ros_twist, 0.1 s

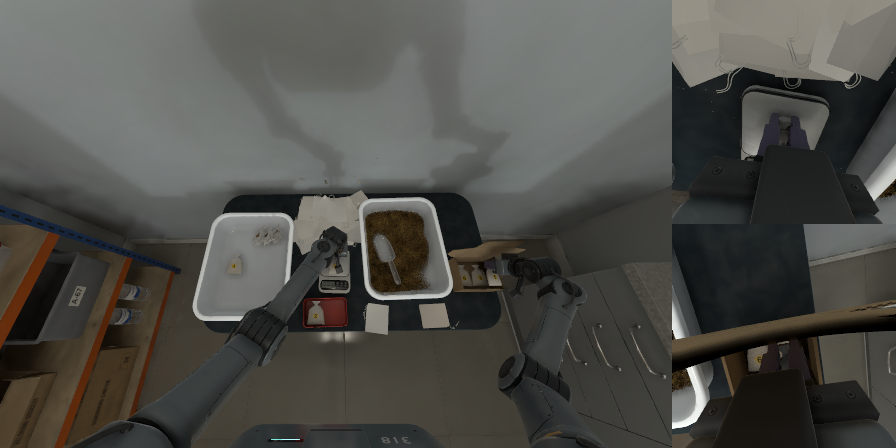R 428 -598 109, 31 1 -95, 1 -100 0, 16. L 481 4 43, -1 0 -100, -2 -100 0, 16. Base. Head 0 66. Camera 220 0 962, 41 0 -91, 0 -100 0

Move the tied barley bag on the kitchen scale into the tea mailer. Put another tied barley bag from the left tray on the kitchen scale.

right_twist: {linear: {x: 0.000, y: 0.000, z: 0.000}, angular: {x: 0.00, y: 0.00, z: 0.00}}
right_gripper: {position: 0.009}
left_twist: {linear: {x: 0.000, y: 0.000, z: 0.000}, angular: {x: 0.00, y: 0.00, z: 0.00}}
left_gripper: {position: 0.050}
cmd_vel: {linear: {x: 0.000, y: 0.000}, angular: {z: 0.00}}
head: {pan: 0.00, tilt: 0.00}
